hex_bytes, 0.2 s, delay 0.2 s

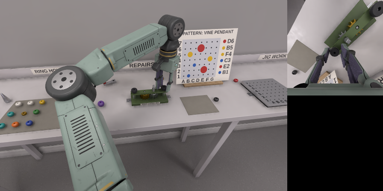R 91 373 496, 0 100 0, -76 0 65, 35. Camera 445, 0 66 76, 100 0 0

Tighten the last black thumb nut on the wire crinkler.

8038048038038002B9B58
